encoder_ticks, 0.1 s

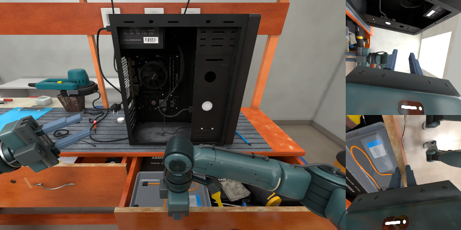R joints 68 18 -78 105 71 -100 -7, 387 -12 910, 1 0 -100, -100 -1 -1, 15. L joints 4 79 -10 120 8 34 -17, 433 212 1160, 44 -87 20, -9 18 98, 32. Torso joints 405. Base. Head 0 29. Camera 121 0 1360, 88 0 -48, 0 -100 0
2826,2250,1162,3241,2853,914,1967,15,2096,2945,1936,3412,2138,2431,1858,32,405,0,0,2048,2049,2372

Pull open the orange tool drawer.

2821,2253,1156,3267,2853,911,1993,13,2093,2945,1937,3412,2138,2431,1856,32,406,0,0,2048,2049,2372
